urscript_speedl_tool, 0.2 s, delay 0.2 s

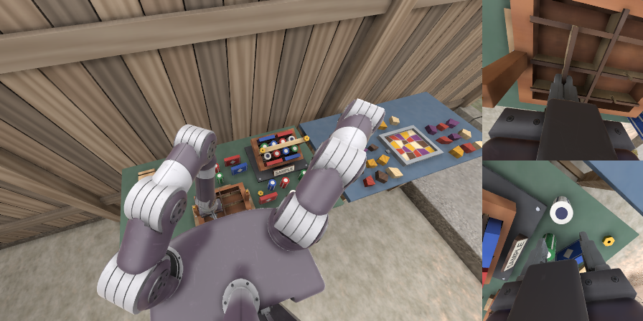R 398 807 449, 0 100 0, 88 0 -48, 57. L -133 852 219, 0 100 0, 95 0 31, 5. Base. Camera 906, 0 85 52, 100 0 0

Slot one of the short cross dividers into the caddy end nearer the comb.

speedl(in_tool([0.000, 0.000, 0.000, 0.00, 0.00, 0.00]), a=5) # right
rq_move(99) # right
speedl(in_tool([0.000, 0.005, 0.024, 0.00, 0.00, 0.00]), a=5) # left
rq_move(255) # left
set_base([0.000, 0.000, 0.00])
